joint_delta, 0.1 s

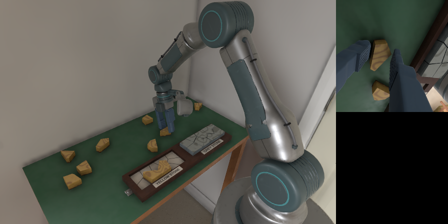R joints 23 37 100 -4 60 -99, 479 -204 36, -29 6 -95, -94 19 30, 39. Torso joints 74. Base. Camera 98 477 643, 42 -72 -55, -84 -53 5

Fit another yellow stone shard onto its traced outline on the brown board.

R500502500500497500500 B500500500
